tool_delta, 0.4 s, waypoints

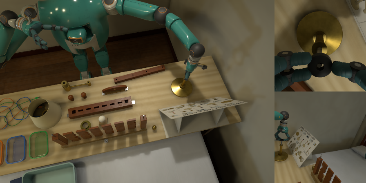R -362 672 586, 92 7 -38, -34 -32 -88, 126, tips 0 -75 146, 12 74 147, -12 74 147. L 308 1032 605, 2 100 -1, -38 0 -93, 24, tips 0 23 129, 12 -19 130, -12 -19 130. Base. Camera 1217, 0 90 43, 100 0 0

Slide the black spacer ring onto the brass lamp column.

R501500500500500500500 L500500511501498500485t500498499i500502499m500502499 B500500500
